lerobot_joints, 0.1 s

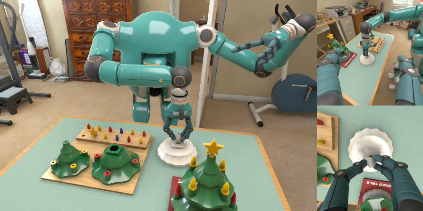R joints 102 27 -67 80 78 -92 -17, 512 43 83, 0 1 -100, -3 100 1, 12, tips 0 -14 145, 12 16 147, -12 15 146. L joints 43 63 34 107 -56 95 -127, 428 290 365, 19 -89 -41, -98 -19 -4, 126, tips 0 75 145, 12 -74 147, -12 -74 147. Torso joints 386. Base. Camera 1129 -82 553, -87 8 -48, 8 100 1
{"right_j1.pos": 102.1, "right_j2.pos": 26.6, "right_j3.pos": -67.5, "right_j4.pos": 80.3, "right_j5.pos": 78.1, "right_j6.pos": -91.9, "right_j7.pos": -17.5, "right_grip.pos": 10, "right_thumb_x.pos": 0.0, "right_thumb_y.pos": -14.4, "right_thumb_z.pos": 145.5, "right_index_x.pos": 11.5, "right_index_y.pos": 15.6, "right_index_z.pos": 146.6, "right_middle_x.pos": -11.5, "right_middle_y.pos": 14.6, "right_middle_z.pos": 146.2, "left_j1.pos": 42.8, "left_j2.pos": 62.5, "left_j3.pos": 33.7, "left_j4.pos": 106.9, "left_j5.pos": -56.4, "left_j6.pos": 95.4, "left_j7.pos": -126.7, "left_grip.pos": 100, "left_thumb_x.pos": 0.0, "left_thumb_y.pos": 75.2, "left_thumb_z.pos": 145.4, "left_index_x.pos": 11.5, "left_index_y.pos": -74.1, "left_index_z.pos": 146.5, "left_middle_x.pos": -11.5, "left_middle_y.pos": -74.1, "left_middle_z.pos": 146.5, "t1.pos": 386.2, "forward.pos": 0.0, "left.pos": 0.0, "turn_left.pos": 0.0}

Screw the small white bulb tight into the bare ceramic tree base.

{"right_j1.pos": 101.3, "right_j2.pos": 26.2, "right_j3.pos": -66.3, "right_j4.pos": 80.4, "right_j5.pos": 77.2, "right_j6.pos": -92.5, "right_j7.pos": 8.0, "right_grip.pos": 0, "right_thumb_x.pos": 0.0, "right_thumb_y.pos": -4.0, "right_thumb_z.pos": 141.3, "right_index_x.pos": 11.5, "right_index_y.pos": 8.0, "right_index_z.pos": 143.8, "right_middle_x.pos": -11.5, "right_middle_y.pos": 8.0, "right_middle_z.pos": 144.0, "left_j1.pos": 42.7, "left_j2.pos": 62.5, "left_j3.pos": 33.7, "left_j4.pos": 106.9, "left_j5.pos": -56.5, "left_j6.pos": 95.4, "left_j7.pos": -126.8, "left_grip.pos": 100, "left_thumb_x.pos": 0.0, "left_thumb_y.pos": 75.2, "left_thumb_z.pos": 145.4, "left_index_x.pos": 11.5, "left_index_y.pos": -74.1, "left_index_z.pos": 146.5, "left_middle_x.pos": -11.5, "left_middle_y.pos": -74.1, "left_middle_z.pos": 146.5, "t1.pos": 386.5, "forward.pos": 0.0, "left.pos": 0.0, "turn_left.pos": 0.0}
